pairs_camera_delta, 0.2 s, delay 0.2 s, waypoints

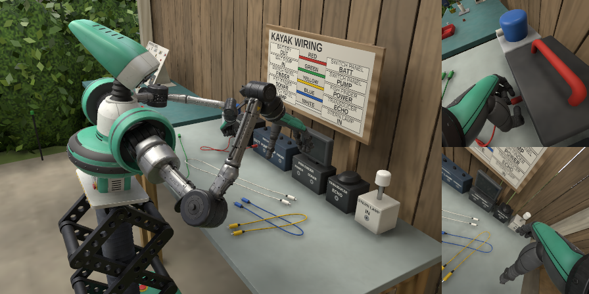R 185 10 1130, 1 91 42, 88 -21 43, 96, tips 15 -12 123, 21 106 124, 4 106 125, -13 107 122, -28 104 102. L 82 -45 1944, 39 84 38, 47 18 -87, 13, tips 17 -27 106, 17 -67 108, 6 -43 74, -10 -40 63, -21 -40 57. Base. Camera 805, -1 -91 -42

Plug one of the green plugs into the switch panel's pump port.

R: position x=+0 y=+0 z=+0 | L: position x=-1 y=-9 z=-4 grip=-1 thumb thumb_x=+0 thumb_y=+0 thumb_z=+0 index index_x=+0 index_y=+0 index_z=+0 middle middle_x=+0 middle_y=+0 middle_z=+1 ring ring_x=+0 ring_y=+0 ring_z=+1 little little_x=+0 little_y=+0 little_z=+1 | base forward=+0 left=+0 turn_left=+0.0
